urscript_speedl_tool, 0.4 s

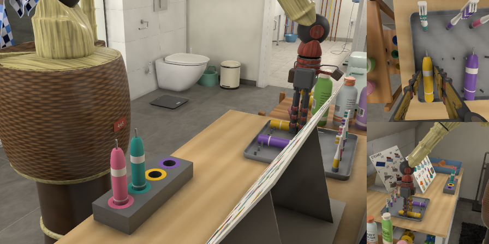R 343 432 1000, -1 100 0, -47 0 -88, 38. Base. Camera 1262, 0 39 92, 100 0 0

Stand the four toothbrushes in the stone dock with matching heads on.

speedl(in_tool([0.000, -0.001, -0.001, 0.00, 0.00, -0.01]), a=5)
rq_move(225)
set_base([0.000, 0.000, 0.000])
